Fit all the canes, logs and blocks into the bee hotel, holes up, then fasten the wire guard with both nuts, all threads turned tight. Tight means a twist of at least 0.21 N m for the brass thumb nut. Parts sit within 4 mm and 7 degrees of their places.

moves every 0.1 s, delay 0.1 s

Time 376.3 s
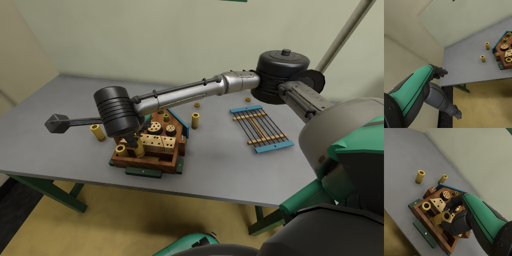C548 R462589321499600499476501597023t515529624i524567625m506567625r490543556l478541551e547540330 L384525275500600500531500405096t515512623i521394624m504394625r487393622l472396602e381525182 E472543

hold
R500500500
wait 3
R501501499
R501504499
R500508500
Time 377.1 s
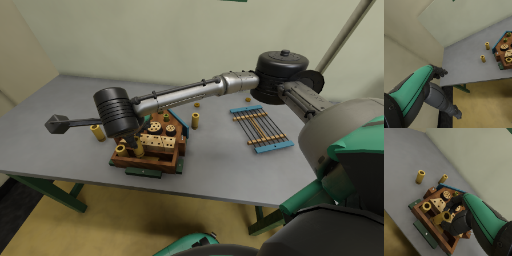C548 R461590321499600499477501597023t515529624i524567625m506567625r490543556l478541551e547540330 L384525275500600500531500405096t515512623i521394624m504394625r487393622l472396602e381525182 E472543

R500508500t502512497i498494499e500500500
R500507500
R500504500
hold
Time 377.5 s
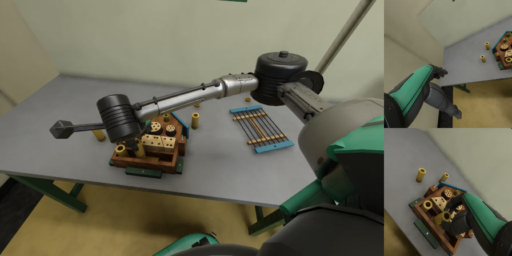C548 R462593321499600499477501597023t516529624i523568625m506567625r490543556l478541551e547540330 L384525275500600500531500405096t515512623i521394624m504394625r487393622l472396602e381525182 E472543

Rt501511497
hold
Rt501508498i500495499m500497499
Rt501506499i500496499m500498500
hold
